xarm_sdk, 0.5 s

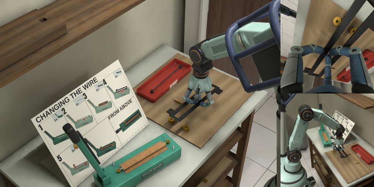R 394 -45 100, 1 1 -100, 100 -6 1, 13, tips 0 -18 132, 9 8 131, -10 9 130. Base. Camera -242 953 1214, 51 -54 -67, -75 -66 -4
arm.set_servo_cartesian([393.6, -45.4, 100.2, 179.4, -0.4, 86.8])
arm.set_gripper_position(77)
arm.move_thumb(0.0, -18.1, 132.1)
arm.move_index(9.0, 8.4, 130.6)
arm.move_middle(-9.7, 8.5, 130.4)
base.move(0.0, 0.0, 0.0)

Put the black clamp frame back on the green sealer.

arm.set_servo_cartesian([392.4, 84.4, 100.1, 179.6, -0.8, 83.0])
arm.set_gripper_position(1)
arm.move_thumb(0.0, -11.3, 128.9)
arm.move_index(6.2, 3.2, 126.7)
arm.move_middle(-6.9, 4.3, 127.3)
base.move(-0.1, 0.2, 0.0)
